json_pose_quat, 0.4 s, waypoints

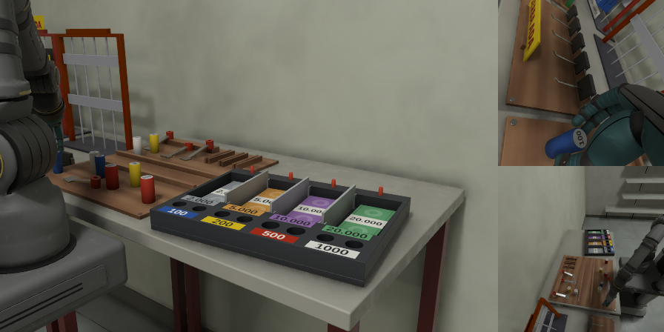R 299 320 48, 1 0 -100, 63 78 0, 33, tips 12 16 105, 18 62 105, 3 62 105. Base. Camera -234 -670 324, 76 59 -29, 61 -79 -1
{"arm": {"position": [0.299, 0.320, 0.048], "rotation": [0.003, 0.333, 0.943, 0.000], "gripper": 0.033, "thumb": [0.012, 0.016, 0.105], "index": [0.018, 0.062, 0.105], "middle": [0.003, 0.062, 0.105]}, "base": [0.000, 0.000, 0.000]}

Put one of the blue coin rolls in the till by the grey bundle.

{"arm": {"position": [0.299, 0.320, 0.047], "gripper": 0.022, "thumb": [0.013, 0.024, 0.105], "index": [0.018, 0.058, 0.106], "middle": [0.003, 0.058, 0.106]}}
